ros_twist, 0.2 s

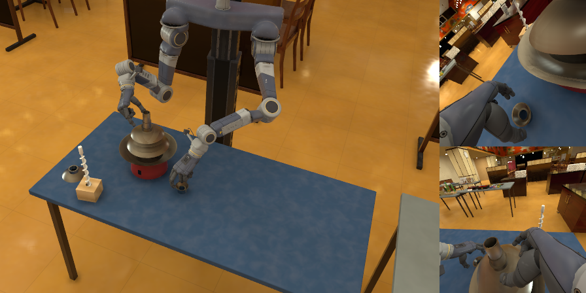R 479 -250 267, 21 65 -73, 95 -31 0, 44, tips 15 6 125, 15 86 126, 6 44 70, -10 41 62, -22 39 56. L 589 -29 66, 0 0 -100, -79 61 0, 75, tips 15 -2 124, 23 -91 126, 6 -92 125, -10 -40 66, -21 -39 59. Base. Camera 1826 325 1338, -76 -12 -64, -21 98 6

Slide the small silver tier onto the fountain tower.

right_twist: {linear: {x: 0.019, y: -0.181, z: -0.011}, angular: {x: 0.00, y: 0.00, z: -0.37}}
right_gripper: {position: 0.032}
right_thumb: {thumb_x: 0.001, thumb_y: 0.024, thumb_z: 0.000}
right_index: {index_x: 0.001, index_y: -0.024, index_z: 0.000}
right_middle: {middle_x: 0.000, middle_y: -0.001, middle_z: 0.005}
right_ring: {ring_x: 0.000, ring_y: 0.000, ring_z: 0.005}
right_little: {little_x: 0.000, little_y: 0.001, little_z: 0.007}
left_twist: {linear: {x: 0.000, y: 0.000, z: 0.000}, angular: {x: 0.00, y: 0.00, z: 0.00}}
left_gripper: {position: 0.075}
left_thumb: {thumb_x: 0.000, thumb_y: 0.000, thumb_z: 0.000}
left_index: {index_x: 0.000, index_y: 0.000, index_z: 0.000}
left_middle: {middle_x: 0.000, middle_y: 0.000, middle_z: 0.000}
left_ring: {ring_x: 0.000, ring_y: 0.000, ring_z: 0.000}
left_little: {little_x: 0.000, little_y: 0.000, little_z: 0.000}
cmd_vel: {linear: {x: 0.000, y: 0.000}, angular: {z: 0.00}}
